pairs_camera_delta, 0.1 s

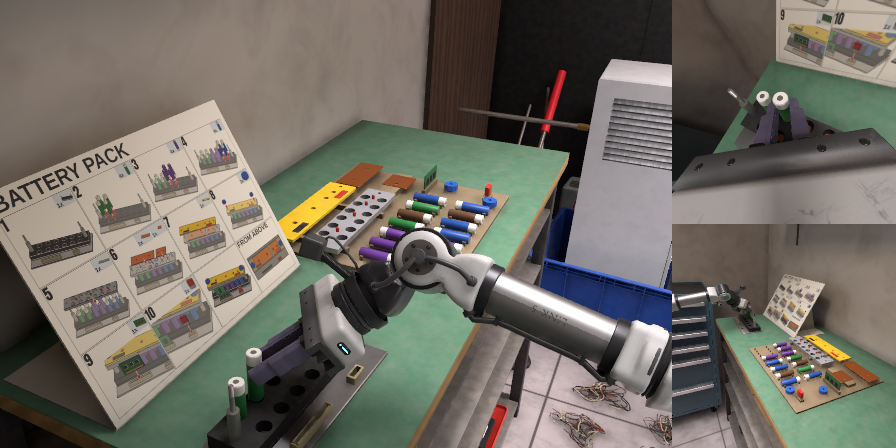R -85 162 747, -82 54 18, -11 -45 89, 17. Base. Camera 557, 0 -89 -45

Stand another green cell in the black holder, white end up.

position x=+0 y=+4 z=+3 grip=-8
